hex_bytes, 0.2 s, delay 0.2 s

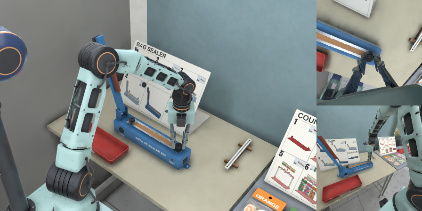R 94 1045 1084, -1 100 -1, 100 1 -3, 25. Base. Camera 1143, 1 62 78, 100 -1 0

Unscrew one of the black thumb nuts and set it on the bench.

80D7FF7FF80981B284E39800800800
